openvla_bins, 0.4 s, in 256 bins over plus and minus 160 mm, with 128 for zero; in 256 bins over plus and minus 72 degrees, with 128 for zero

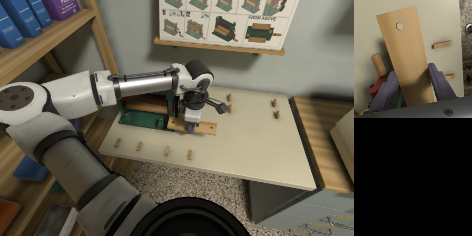R 54 24 629, 0 59 81, -18 79 -58, 47. Base. Head 10 50. Camera 604, 0 -65 -76

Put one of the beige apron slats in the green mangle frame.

53 111 130 131 129 128 86 128 128 128 128 128
